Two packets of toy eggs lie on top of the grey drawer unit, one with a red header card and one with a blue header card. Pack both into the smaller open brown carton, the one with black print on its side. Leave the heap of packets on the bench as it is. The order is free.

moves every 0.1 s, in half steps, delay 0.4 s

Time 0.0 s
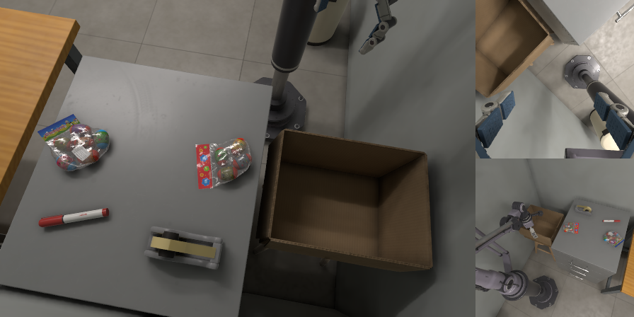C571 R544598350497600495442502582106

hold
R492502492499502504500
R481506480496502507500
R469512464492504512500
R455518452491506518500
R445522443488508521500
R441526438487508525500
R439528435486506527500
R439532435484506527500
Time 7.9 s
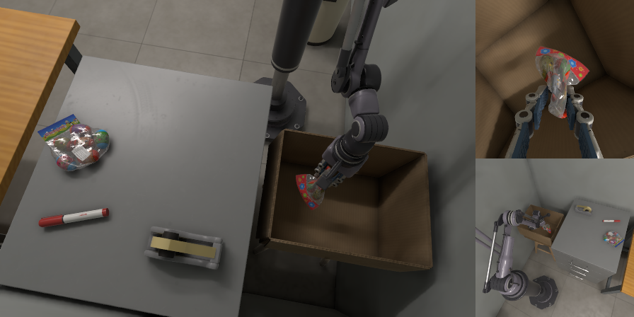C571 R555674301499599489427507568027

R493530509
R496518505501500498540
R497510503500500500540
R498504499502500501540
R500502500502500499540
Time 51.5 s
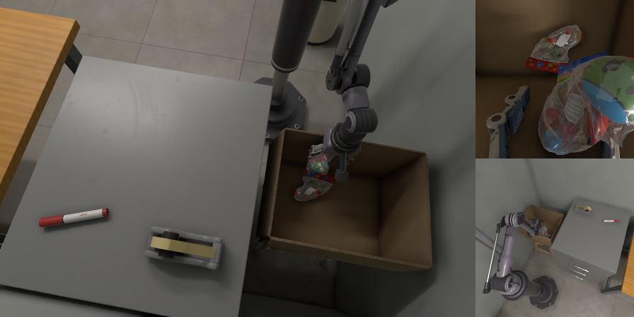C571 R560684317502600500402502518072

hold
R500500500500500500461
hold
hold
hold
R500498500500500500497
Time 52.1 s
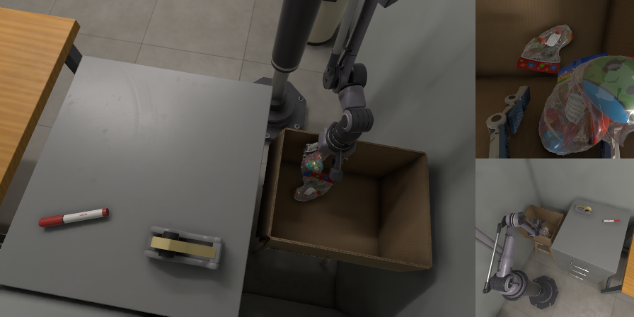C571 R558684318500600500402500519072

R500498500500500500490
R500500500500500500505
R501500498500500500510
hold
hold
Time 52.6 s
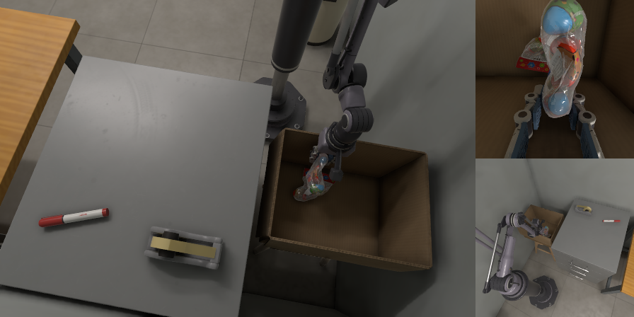C571 R558684318500600500402500519027

hold
hold
hold
R501482496
R503458490500500500516
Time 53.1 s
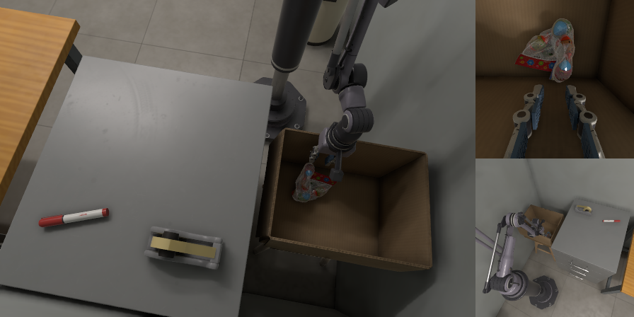C571 R558684317500600500402500519032

R504436487
R505422483498498499537
R505418483485498502500
R504422485472496505530
R504426487467494505500
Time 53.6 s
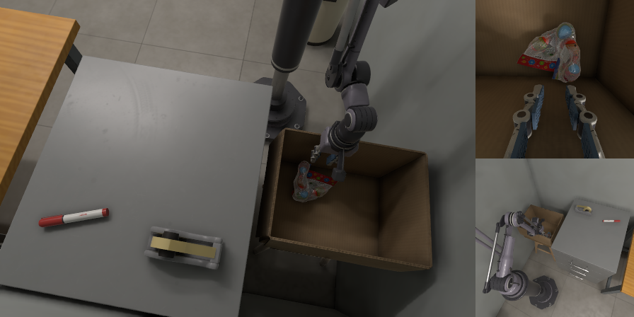C571 R558678316500600500402500519042

R504430487465494505524
R501432488465494505500
R503430488463494504500
R503432490463492504500
R504432493465492505500
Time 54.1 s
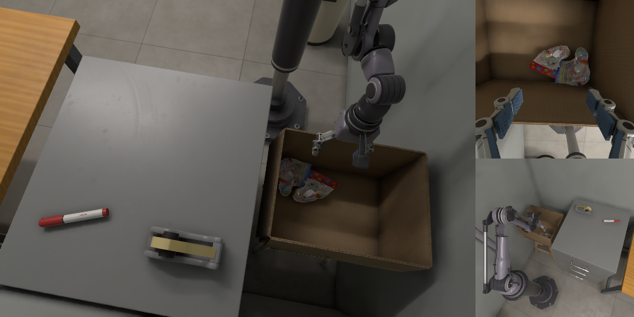C571 R559658312497599483401500516090

R502440492470494504500
R502450494475494501500
R501464496481494501500
R501476498487496503500
R501488498
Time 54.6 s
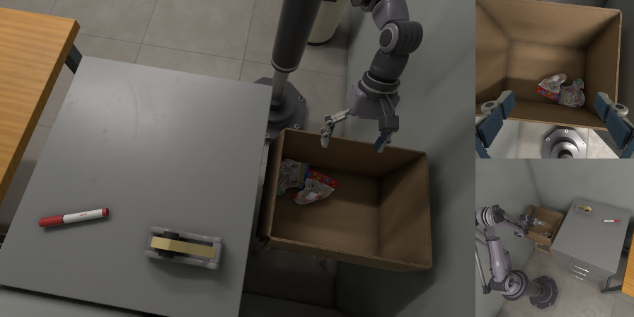C571 R560637309495586450400500509106

R500496500498500499500
hold
hold
hold
hold
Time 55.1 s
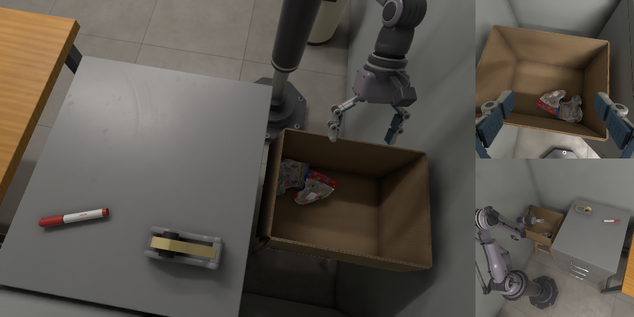C571 R560630308496579439400500506106

hold
hold
hold
hold
hold
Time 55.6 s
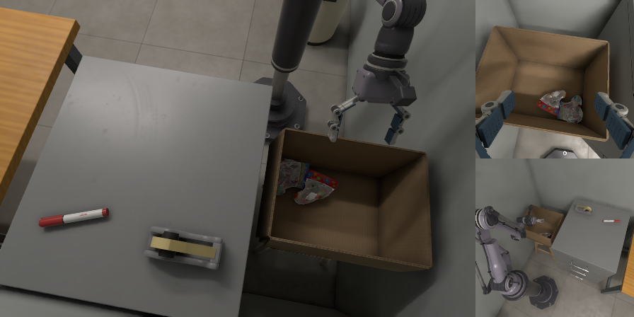C571 R560630308496579439400500506106

hold
hold
hold
hold
hold
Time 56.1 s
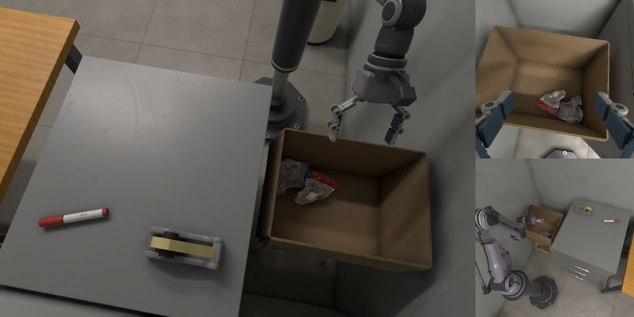C571 R560630308496579439400500506106

done
